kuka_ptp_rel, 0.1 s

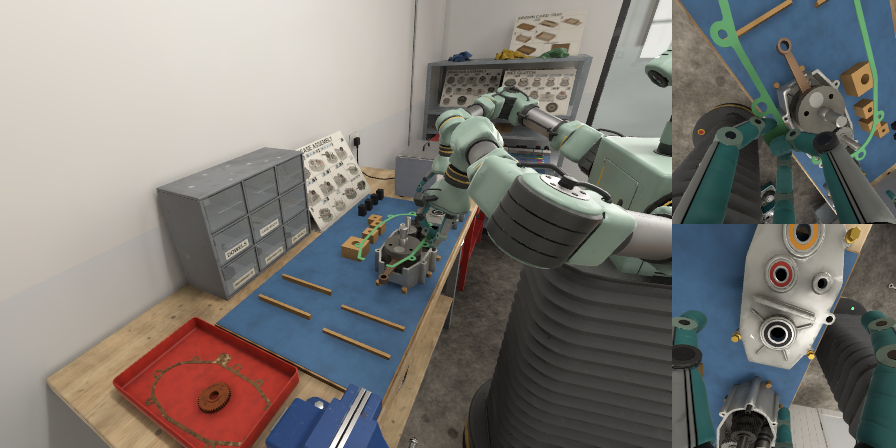R joints 118 51 -114 113 -105 98 55, 446 -265 114, 0 0 -100, -89 46 0, 142, tips 0 -94 140, 81 47 139, -82 47 140. L joints 109 35 -90 118 -121 106 37, 471 114 175, 29 -5 -96, 93 -22 29, 11, tips 0 -8 128, 15 -9 147, -14 -7 146. Torso joints 352. Base. Camera 461 789 567, 30 -83 -47, -95 -31 -6

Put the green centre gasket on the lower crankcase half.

L: PTP_REL {A1 -0.21, A2 -3.71, A3 0.15, A4 -2.13, A5 -0.33, A6 0.13, A7 1.52}
L: GRIP(8.7)
